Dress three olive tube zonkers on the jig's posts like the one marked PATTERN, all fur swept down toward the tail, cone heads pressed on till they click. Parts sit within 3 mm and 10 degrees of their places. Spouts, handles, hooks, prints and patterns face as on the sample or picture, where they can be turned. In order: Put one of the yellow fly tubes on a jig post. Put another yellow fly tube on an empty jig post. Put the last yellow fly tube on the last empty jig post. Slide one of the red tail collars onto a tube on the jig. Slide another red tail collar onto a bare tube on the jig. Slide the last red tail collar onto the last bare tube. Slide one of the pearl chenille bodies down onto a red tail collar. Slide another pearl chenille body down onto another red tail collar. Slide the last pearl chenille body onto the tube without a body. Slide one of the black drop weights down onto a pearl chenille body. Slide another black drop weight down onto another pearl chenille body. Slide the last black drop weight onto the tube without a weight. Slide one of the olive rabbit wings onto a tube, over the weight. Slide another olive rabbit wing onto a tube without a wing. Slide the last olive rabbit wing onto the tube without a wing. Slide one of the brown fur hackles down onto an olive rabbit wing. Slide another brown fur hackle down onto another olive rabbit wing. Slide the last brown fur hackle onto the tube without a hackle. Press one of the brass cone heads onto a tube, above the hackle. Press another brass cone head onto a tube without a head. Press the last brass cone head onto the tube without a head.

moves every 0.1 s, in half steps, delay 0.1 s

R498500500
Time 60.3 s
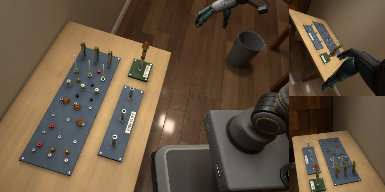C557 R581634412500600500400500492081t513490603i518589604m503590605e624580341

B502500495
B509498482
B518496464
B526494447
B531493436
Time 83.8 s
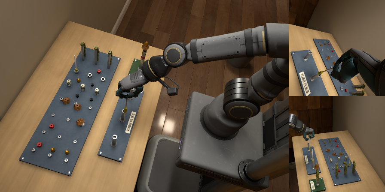C557 R512662349492600498402492482000t515532590i516544592m506537556e609581343

R496500502
hold
hold
hold
hold
R500502500506500501500
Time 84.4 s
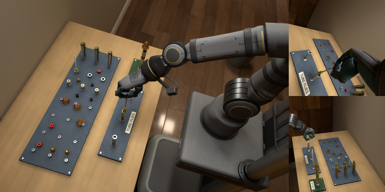C557 R512662349492600498402492482000t515532590i516544592m506537556e609581344

R498502500512500503500
R498504500514500502500
R498502500512500503500
hold
hold
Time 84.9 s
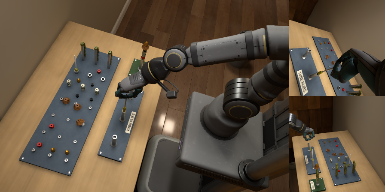C557 R512662349491599505402492481000t515532590i516544592m506537556e609581343

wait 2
R498502502
R498504504
R498506504
hold
R498504502
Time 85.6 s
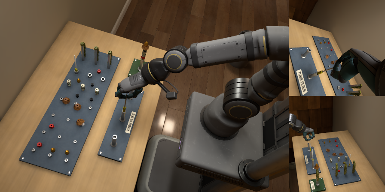C557 R512663349491599506402492481000t515532590i516544592m506537556e609581343

R498504500
R498506500
hold
hold
R500502502
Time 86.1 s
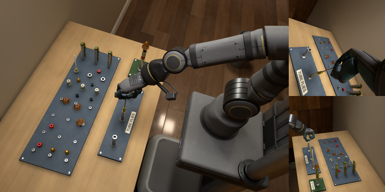C557 R512664349491599506402492481000t515532590i516544592m506537556e608581343

hold
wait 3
R498502500
R498506500
R500512500
R500514500
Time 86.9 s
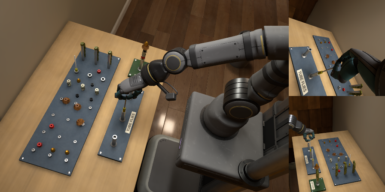C557 R512664349491599506402492481000t515532590i516544592m506537556e608581343

R500516500
R500514500
hold
hold
hold
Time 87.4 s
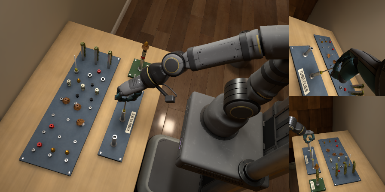C557 R512667349491599506402492481000t515532590i516544592m506537556e607581344

R498500502t499503499m500499501
hold
Rt499502499i500498499
Rt500501500i500499500
R500502502t501500500i500501500m500501499
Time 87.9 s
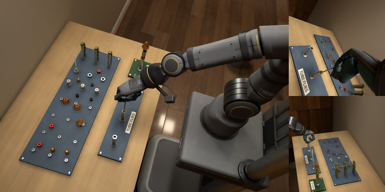C557 R512667349491599506402492481000t514532591i516544592m506536557e607581344

Rt501499500
Rt501498500i500502500
Rt500497500i499503500
Rt500494500i499507500m500500502
R498484500t500496500m500499503
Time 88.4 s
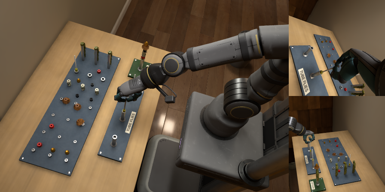C557 R512667349491599506402492481000t515530591i516546592m506537556e607581345

R496464502m500499504
R482452520i500502500m499500504
R461454543498500500500
R435468570
R414482590496500498500m500500501
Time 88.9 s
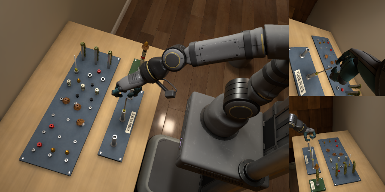C557 R510662351491599506402492481006t515526591i515553592m505537561e607581343

R403496602
R399504606496502498500
R399512608496502500500
R399516608494502501500
R399522606
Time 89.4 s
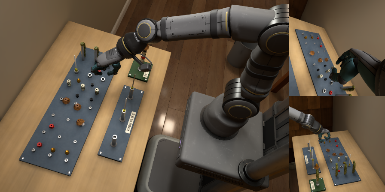C557 R492660370492600503402493482006t515526591i515553592m505537562e587582351

R399526606496500500500
R401534604496500500500
R405544599496500500500
R421550583
R440554561
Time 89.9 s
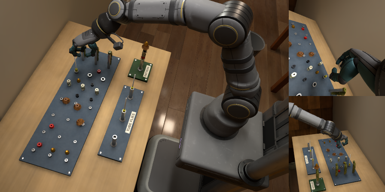C557 R472666390493600500402493482006t515526591i515553592m505537562e565593363

R466542536498500502500
hold
hold
R498500502
hold
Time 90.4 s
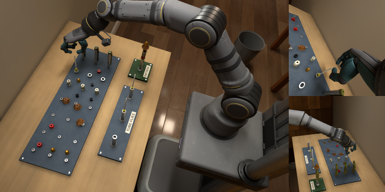C557 R465673398493600498402492482006t515526591i515553592m505537562e557602369

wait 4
R502500500
hold
hold
R500498500
hold
hold
R500512500
R502524500
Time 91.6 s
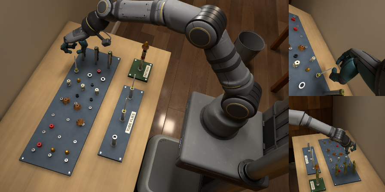C557 R465673398492600499402492482006t515526591i515553592m505537562e557602369

R502534500
R502532500
R500528500
R500524500
hold
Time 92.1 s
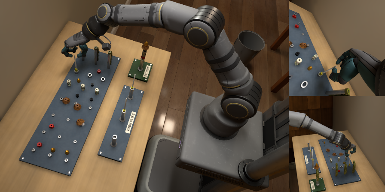C557 R465678398492600498402492482006t515526591i515553592m505537562e556603371

hold
hold
hold
R500500502t500503500i500497500
Rt500505500i501495500
Ri501495500
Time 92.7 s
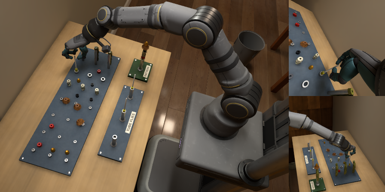C557 R465680398492600499402492482004t515527591i515552592m505537562e556604371

Ri501495500
Rt500502500i500495500
Rt500503500i500495500
Rt500504499i500496499
Rt500500499i500499499
Rt500502498i501497498m500500498
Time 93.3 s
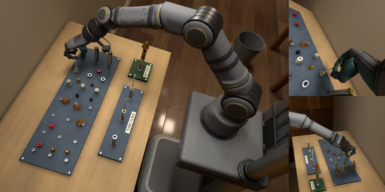C557 R465680398492600499402492482000t515532591i516545592m505537562e556604371

Rm500500497
R500496500t500503498i500496498
R500478500m500500497
R504458496
R515436472t500502499i500498499m500500497
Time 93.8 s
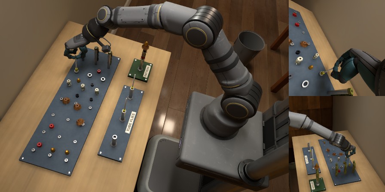C557 R465680398492600498402492482000t515531590i516544592m505537559e556603371

R532426446
R547428416m500500499
R557438399
R564450388
R565460384m500500501
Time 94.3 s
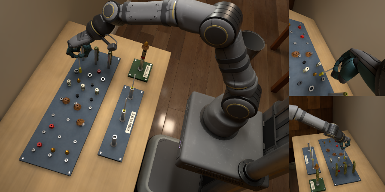C557 R471667387492600499402492482000t514531590i516544592m505537556e565593363

R567466382t501503499i501497498
R567470382m500500499
R567474382t501504499i501496498
R567478380
R569482380m500501499
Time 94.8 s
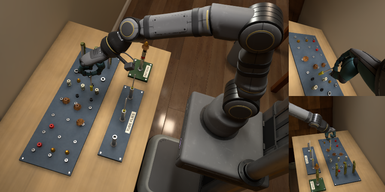C557 R484660364492600499402492482000t515531590i516544592m505537556e581583352

R569484380
R569488380
R567492382
R564500386
R559510397
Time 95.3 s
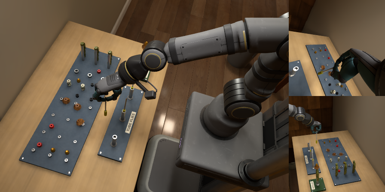C557 R498657340492600499402492482000t515532591i516544592m505538555e598580346

R544522425
R525532455
R510528481
Rt500502499i500497499
R500506498i500498499m500499501
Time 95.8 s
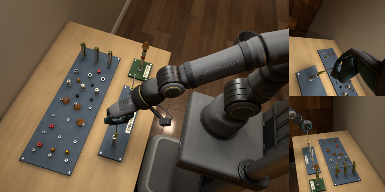C557 R506661325492600499402492482000t515532591i516544592m505538555e604580343

hold
Rm500499502
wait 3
R498500504
hold
hold
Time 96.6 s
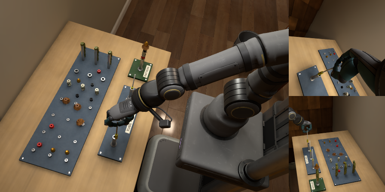C557 R506662325492600499402492482000t515531591i516544592m505536557e603580343

hold
R498500502504500502500
R496502502507500505500
R496502500509500505500t501502499
Ri500497498
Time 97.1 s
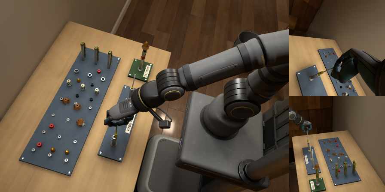C557 R506662325491600501402491482000t515531591i516544592m505536557e603580343

R498502502504500502500t501503499
hold
Rm500501499
hold
hold
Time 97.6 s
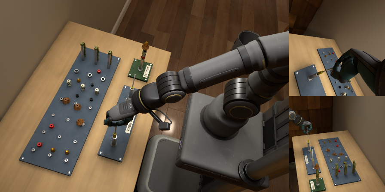C557 R505663325490599503402491482000t515531591i516544592m505537556e603580342

R500502502
R500504504
R500506504
hold
R500504502
R500504500
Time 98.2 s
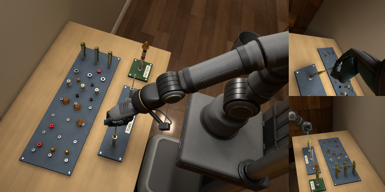C557 R506663325490599503402491482000t515531591i516544592m505537556e603580342

hold
hold
R498500502
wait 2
R498502500
R498506500
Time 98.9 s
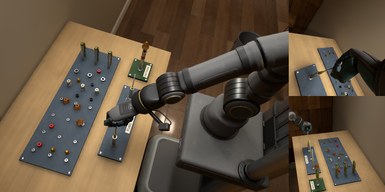C557 R506664325490599503402491482000t515531591i516544592m505537556e602580342

R498510498
R498514498
R498514500
R498514500
R498510500
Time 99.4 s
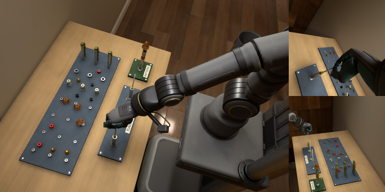C557 R505666325490599503402491482000t515531591i516544592m505537556e601580342

hold
hold
Rt500503499
hold
Rm500499501
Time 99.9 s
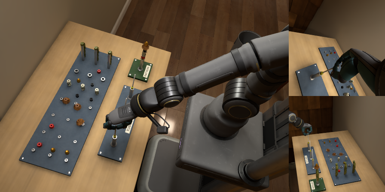C557 R505667325490599503402491482000t515531591i516544592m505537556e600580342

R500500502t500502499i500498499m500500501
R500502502t500501500i500499500m500501500
Rt500499500i500501500m500501499
Rt500498500i500502500
Rt500497500i500502500
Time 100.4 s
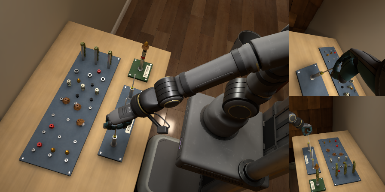C557 R505667325490599503402491482000t515531591i516545592m505538556e600580342

Rt500497500i499503500
R498494502t500495500i499507500m500500502
R498478502t500497499
R498462502t500499500m500498504
R500450500m500499503
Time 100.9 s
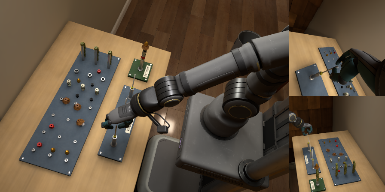C557 R505666325490599503402491482006t515526590i515552592m505538557e600580342

R500452500i500501499m500499504
Rm500500503
hold
hold
R500498502
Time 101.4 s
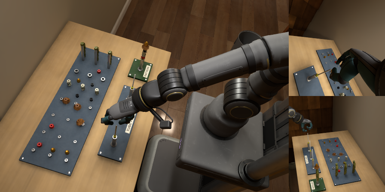C557 R505659325490599503402491482006t515526591i515553591m505536562e605581342

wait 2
Rt500498502i500502504m500500502
R498500502t500490509i499512511m499502515
Rt500476514i502525514m498518534
Rt500470510i503528508m499538538
Rt499475503i504520502m501548526
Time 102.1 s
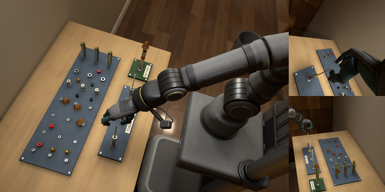C557 R505659325490599503402491482024t515516600i514567603m504539580e605581342

Rt498485499i504512499m502535509
Rm501520501
hold
R500498502t500505501i501498501m500498500
R498486502t500511501i501493501m500490500
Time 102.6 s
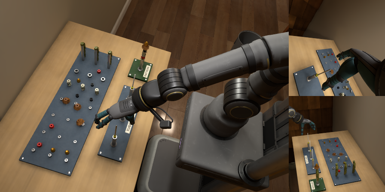C557 R505659325490599503402491482081t513490603i519588605m505589606e605581342

R494468503500502500500t500515501i500488501m500489500
R468466500498508500500t500512500i500489500m500489500
R435478497498516498500t500510500i500491500m500489500
R401504495498524496500t500512500i500491500m500488500
R379522494498530496500t500513500i500490500m500488500
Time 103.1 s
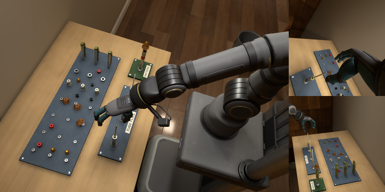C557 R502655324490599503402491485054t513507605i520574606m505573606e603580341

R368534493496536496500t500512500i500491500m500487500
R362542491494542499500t500509500i500489500m500494500
R362554491494546499500t500503500i500493500m500494500
R364566491496548498500i500496499m500499499
R370576492498548496500t500504499i500497499m500496499
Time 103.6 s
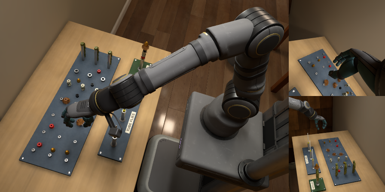C557 R477661323495600502401495509025t513522605i520559606m505559606e573586350

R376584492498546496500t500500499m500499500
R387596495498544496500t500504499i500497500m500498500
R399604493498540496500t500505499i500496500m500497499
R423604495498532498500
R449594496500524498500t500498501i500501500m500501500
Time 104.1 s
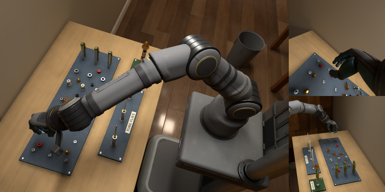C557 R453677321499600500408499540017t513525604i520555605m505555605e547607345

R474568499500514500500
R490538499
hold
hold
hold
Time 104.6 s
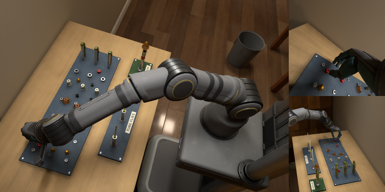C557 R446690321500600500413500550019t513524605i520556605m505556605e540620339

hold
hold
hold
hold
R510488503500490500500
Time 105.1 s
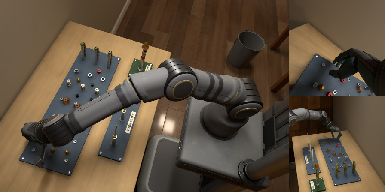C557 R446690320500600500413500550020t513524605i520556605m505556605e540620339

R521480506500478500500
R533476508500464500500
R541482507500456500500
R543488509500454498500
R545494509500452498500
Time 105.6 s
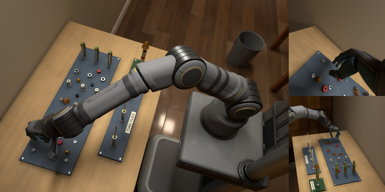C557 R451687321499600500405499533020t513524605i520556605m505556605e543612344

R545500509498452498500
R543504509498452500500
R541514509498454500500
R535520508500460500500
R525518507500472500500
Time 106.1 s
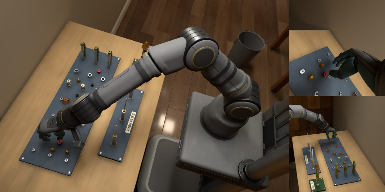C557 R460688323499600500400499501020t513524605i520556605m505556605e549604352

hold
hold
hold
hold
R500512500500498498500
R500524500e488514503
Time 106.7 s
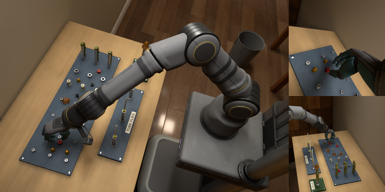C557 R462690323499600500400499491020t513524605i520556605m505556605e550604355

R502534500e486518502
R502534500
R502530500
R500526502
hold
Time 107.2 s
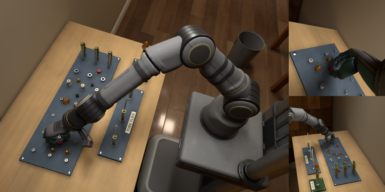C557 R462696323500600500400500490020t513524605i520556605m505556605e548606355

hold
hold
hold
Rt500503500i500498500m500498500
Rt500506500i500496500m500496500
Ri500496500
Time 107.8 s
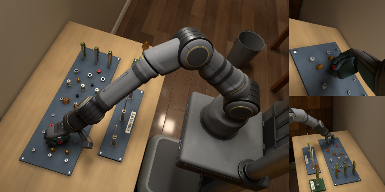C557 R462698323500600500400500490017t513525605i520555605m505555605e547607355

Rt500505500i500495500m500496500
Rt500505500i500495500m500496500
Rt500505500i500495500m500496500
Rt500500499i500501500m500496500
Rt500505498i499498499m500499499
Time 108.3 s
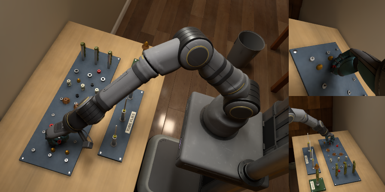C557 R462698323500600500400500490007t513530605i520549606m505550605e547607355

Rt501509497i499496499m500498499
Rt501507498i500497499m500500499
R502496500t501505499m500499499
R502478500i499497499m500498499
R506454501
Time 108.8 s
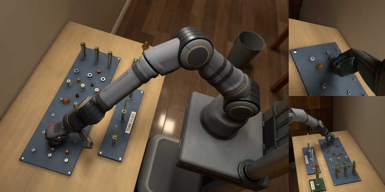C557 R462698323500600500400500491006t513531604i521549605m505550605e548607355

R518420502500498500500
R537394504500496500500
R557382504500494500500t501505498
R575382504500494500500t501506498
R589388504500494498500i500496499
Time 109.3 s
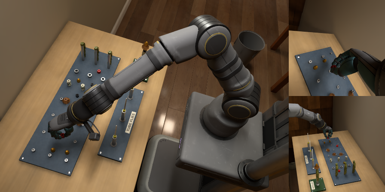C557 R468681323500600500401500489006t513531604i520549606m505550605e555599358

R599396505500494498500t501507498m500497499
R607404506500494498500e626434494
R609412506500494500500e635440467
R595436505500494498500e624454440
R579468503503496494500e600468402
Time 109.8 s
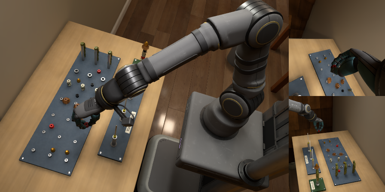C557 R488660324499600499401499485005t513532604i521549606m505550605e578585358

R561480501502496496500e582484388
R550476500e575494399
R547468503
R549476503
R551490504498498500500
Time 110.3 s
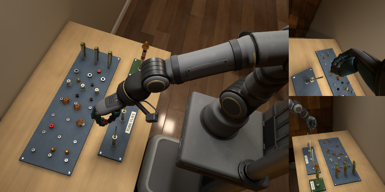C557 R500655325501600501402501483005t513532604i521549606m505550605e597581339

R541498503
hold
hold
Rt502506498i498496498
hold
